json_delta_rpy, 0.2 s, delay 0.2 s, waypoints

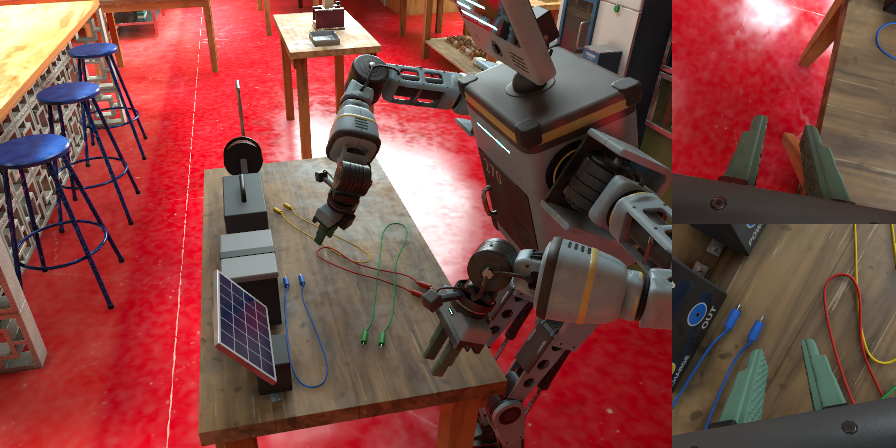R 521 -79 137, 28 -34 -90, -76 -65 1, 30. L 414 425 184, 39 0 -92, 0 -100 0, 30. Base. Camera 698 1085 903, -15 -84 -53, -98 19 -3

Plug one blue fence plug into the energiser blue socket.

{"right": {"position": {"x": 31.1, "y": 6.8, "z": -39.3}, "rotation": {"roll": -2.4, "pitch": -2.1, "yaw": -6.0}}, "left": {"position": {"x": -23.4, "y": 28.0, "z": -13.2}, "rotation": {"roll": 0.0, "pitch": -2.0, "yaw": 0.0}}, "base": {"forward": -0.9, "left": 0.1, "turn_left": 0.0}}
